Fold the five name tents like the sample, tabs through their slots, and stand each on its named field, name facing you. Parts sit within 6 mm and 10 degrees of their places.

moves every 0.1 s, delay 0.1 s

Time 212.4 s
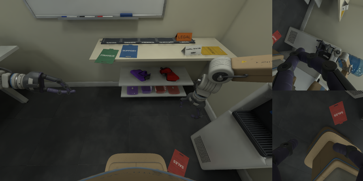C550 R574633320501600499544499410062t500457645i500535636e607529293 L422583329588541526527414544000t500474636i500467656e359538252 E500550

R511556475501551500500i500498497e508540492
R510552471501551500500t500503495 Li500514499
R509549466501551500500t500502497 Li500512499
R509547462501550500500t500502496 Li500513498
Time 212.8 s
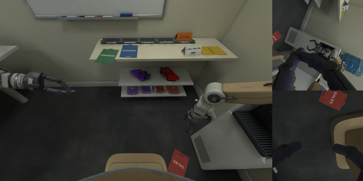C550 R578657309500600499469499405053t500464635i500533632e611547289 L422583330588540526526414544000t500474636i500467656e359538252 E500550

R509544458501550500500t500502500i500497499 Li500511499
R509540454501549500500t500502502i500494498 Lt500494496
R508534452501546500500t500501500i500501500e511527473
R508531447500546501500t500501498i500502501e511524471 Lt500495495
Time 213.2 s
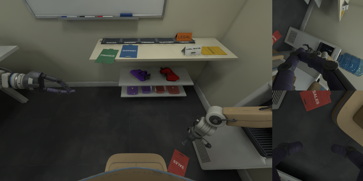C550 R582676291501600500413500451047t500466635i500530631e616563279 L422583330588540526526414544000t500474637i500467656e359538252 E500550

R507527445500544501500t500500497e512521468 Lt500493493
R507524442501542500500e511520466 Lt500495495i500511500
R506522441501540500500
R506520442501537501500
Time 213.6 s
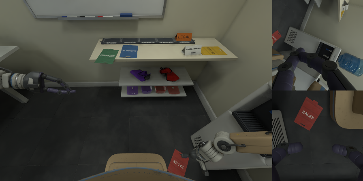C550 R585689267501600500401501514049t500466632i500532632e620573266 L422583330588540526526414544000t500474636i500466656e359538252 E500550

R506520443500533501500
R506516452500526500500 Li500512499
R503507476501513500500 Li500513498
Lt500495496i500511499
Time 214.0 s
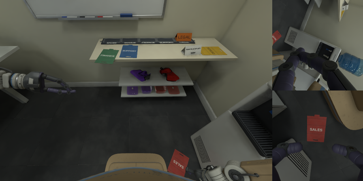C550 R587696246501600499417501555050t500466632i500532632e622580252 L422583330588540526527414544000t500474636i500467656e359538253 E500550

Li500511499
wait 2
Lt500495495
R500500500 Li500511500
hold
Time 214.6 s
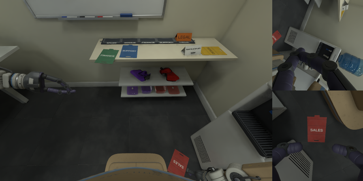C550 R587696245500600500417500556050t500466632i500532632e623581251 L422583330588540526526414544000t500474636i500467656e359538253 E500550

R500500500
hold
Li500513499
Li500511499
R500501499 L501500499
R500504499e501505498 L501503499t500494496i500512498e500507501
R500508499e503510495 L500508499i500511499e500513501
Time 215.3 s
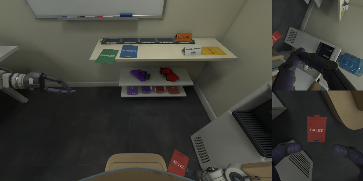C550 R587697246500600500417500556050t500466632i500532632e622581251 L422583330588540526526414544000t500474636i500467656e359538253 E500550

R500511499e503513494 L500511499i500511499e500516501
R501514499e502515494 L501513499t500494495e500517501
R501518500500500500500e502519494 L501517499t500494494e500520502
R500521499e501522494 L500521499i500511500e500523502
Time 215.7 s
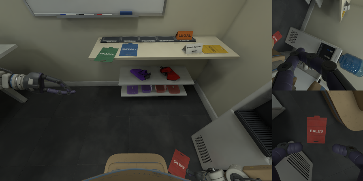C550 R587697244500600500417500556050t500466632i500532632e623581248 L422583329588540526526414544000t500474637i500467656e359539252 E500550

R500523499e500523494 L500523500e500524502
R500524499e499524495 L500524499e500525502
R500522499e500522496 L500521499e500523502
R500519500e501520497 L500519499i500514499e500521502
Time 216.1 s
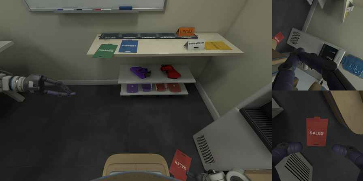C550 R587698242500600499417500556050t500466632i500532632e623582243 L422585327588540526527414544000t500474636i500466656e359541250 E500550

R500519499e501521498 L501519499t500494495i500512499e500521502
R501517499500500500500e502519498 L501517499e500521501
R501518499e501520498 L500518499500500500500i500513498e500521502
R500519499e501520498 L500518499t500493495i500512499e500521502
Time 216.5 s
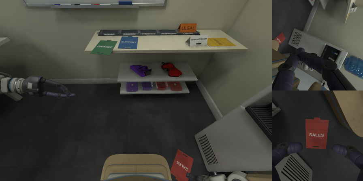C550 R587698240500600499417501556050t500466632i500532632e624582240 L422585326588541526527414544000t500474636i500466656e359541248 E500550

R499520500e500521498 L501519499t500495496e500521502
R500519499e500521498 L501519499e500521502
R500519499e501520499 L500518499i500512499e500520502
R500519499e501520499 L500518499e499521502
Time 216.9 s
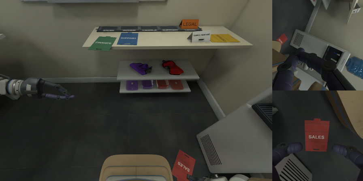C550 R587698238500600499417501556050t500466632i500532632e624583237 L422585324588541526527414544000t500473636i500466656e358541247 E500550

R500518500e501520499 L501518499e499521502
R500517500e501519499 L501517499e499520502
R500519499e501520499 L500518499499500500500e500521502
R501518500500500500500e501520499 L500518499t500496495i500512500e499520502
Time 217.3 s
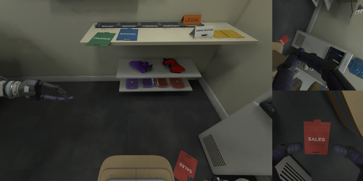C550 R587698236500600499417501556050t500466632i500532632e624583234 L422585321588541526527414544000t500473636i500466656e358541244 E500550

R501520499e500521499 L501520499e499521502
R500520500e500521499 L501519500e499521501
R500519500e501520499 L500518500i500512499e499521501
R500520499e501521499 L500519499i500511499e499521501
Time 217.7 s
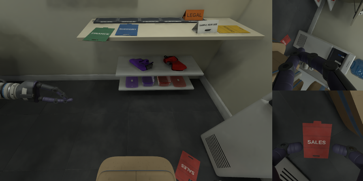C550 R587697233500600499417501556050t500466632i500532632e624582231 L422585318588541526527415545000t500475636i500467656e358541242 E500550

R500521499e500522499 L500521499e499522501
R500521499e500522499 L501521499t500492494e499522501
R500521500e500522499 L501521499e499522501
R500520500e500521499 L500519499e499521501
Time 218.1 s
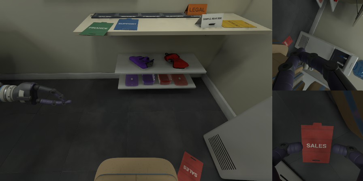C550 R587697229500600499417501555050t500466632i500532632e625582227 L422585315588541526527415545000t500474636i500467656e357540239 E500550

R500520500e500521499 L500519499t500495496i500511499e499521501
R500519500e501520499 L500518499t500494496e499520501
R501520499e500521499 L500519500e499520502
R500519500e501520499 L501518500t500495496e499520501
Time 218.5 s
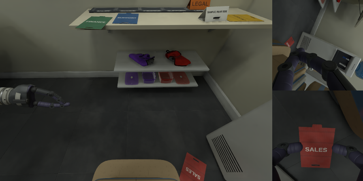C550 R587697226500600499417501555050t500466632i500532632e625582223 L422584312587541526527415545000t500473636i500466656e357539235 E500550

R500520500e500521499 L501519499t500495495i500512499e499520501
R500520501e500521498 L500519499e499519501
R500522500e499522498 L500520499t500495494i500512500e499520501
R500520501e500521498 L501519499501500500500e499519501
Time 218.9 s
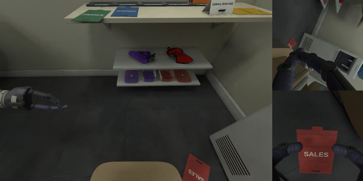C550 R587696223500600499417501555050t500466632i500532632e625581219 L422583308587541526527415545000t500473636i500466656e356537232 E500550

R500518501e501519498 L501517499t500494495i500512499e499518501
R500515501e502518498 L500513500e499517501
R500511501501500500500e502513498 L500510499i500513498e500513500
R500508501e501509497 L500506499t500495496i500512499e500509501
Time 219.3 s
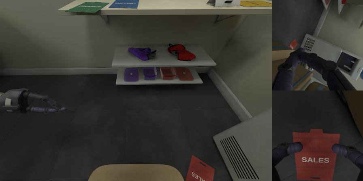C550 R587694220500600499417501555050t500466632i500532632e625580215 L422581304587541526527415545000t500473636i500466656e356535228 E500550

R500504501e499505496 L500502499501500500500
R500501500
hold
R500500500
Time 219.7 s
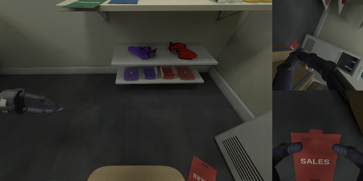C550 R587693219500600500417500556050t500466632i500532632e625579212 L422580303587541527527414544000t500473636i500466656e356533226 E500550

Lt500496495i500512500
hold
R501508499t500501500i500499500
R502524499t500504499i500495499 Li500514499
R503535499t500501500i500499500 Li500511499
